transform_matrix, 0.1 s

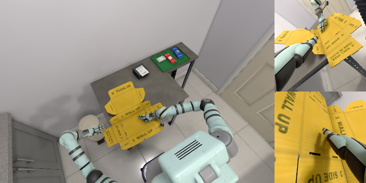R 457 -73 788, 7 -3 -100, 61 79 2, 26, tips 47 87 62, 22 121 81, 3 129 85. L 528 345 892, 2 -13 -99, -13 98 -13, 24, tips 47 -87 62, 22 -120 81, 4 -127 88. Base. Camera 132 133 1852, 49 -20 -85, -48 -88 -7
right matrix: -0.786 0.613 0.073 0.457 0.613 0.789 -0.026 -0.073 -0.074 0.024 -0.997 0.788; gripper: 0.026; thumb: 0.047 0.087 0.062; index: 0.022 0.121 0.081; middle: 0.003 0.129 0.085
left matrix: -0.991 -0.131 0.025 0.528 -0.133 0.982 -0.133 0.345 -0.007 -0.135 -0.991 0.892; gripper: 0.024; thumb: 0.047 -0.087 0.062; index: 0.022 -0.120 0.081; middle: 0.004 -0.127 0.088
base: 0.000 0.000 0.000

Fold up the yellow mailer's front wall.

right matrix: -0.914 0.406 -0.010 0.475 0.403 0.903 -0.151 -0.088 -0.052 -0.142 -0.988 0.790; gripper: 0.010; middle: 0.004 0.112 0.100
left matrix: -0.990 -0.141 0.006 0.466 -0.141 0.988 -0.055 0.344 0.001 -0.055 -0.998 0.886; thumb: 0.047 -0.088 0.062; index: 0.022 -0.120 0.082; middle: 0.003 -0.130 0.084
